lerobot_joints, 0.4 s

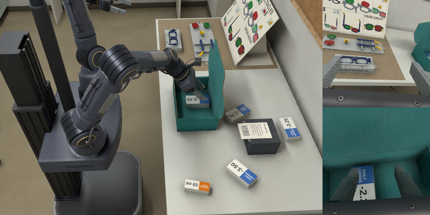R joints -25 34 15 105 102 -48 91, 523 -5 109, 65 -4 -76, -6 -100 0, 57. L joints 40 -12 -56 115 60 93 58, 208 473 227, 95 -20 -24, -17 -97 15, 110. Torso joints 447. Base. Camera 324 -942 1025, 2 68 -73, 100 -4 -1
{"right_j1.pos": -25.5, "right_j2.pos": 33.7, "right_j3.pos": 14.7, "right_j4.pos": 104.7, "right_j5.pos": 102.1, "right_j6.pos": -47.8, "right_j7.pos": 91.4, "right_grip.pos": 51, "left_j1.pos": 40.2, "left_j2.pos": -12.2, "left_j3.pos": -55.7, "left_j4.pos": 115.2, "left_j5.pos": 60.5, "left_j6.pos": 92.5, "left_j7.pos": 58.3, "left_grip.pos": 100, "t1.pos": 446.8, "forward.pos": 0.0, "left.pos": 0.0, "turn_left.pos": 0.0}

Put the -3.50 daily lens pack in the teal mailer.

{"right_j1.pos": -20.7, "right_j2.pos": 25.8, "right_j3.pos": 10.9, "right_j4.pos": 109.6, "right_j5.pos": 105.4, "right_j6.pos": -51.8, "right_j7.pos": 94.1, "right_grip.pos": 74, "left_j1.pos": 40.2, "left_j2.pos": -12.2, "left_j3.pos": -55.7, "left_j4.pos": 115.2, "left_j5.pos": 60.4, "left_j6.pos": 92.4, "left_j7.pos": 58.4, "left_grip.pos": 100, "t1.pos": 446.8, "forward.pos": 0.1, "left.pos": 0.2, "turn_left.pos": 0.0}
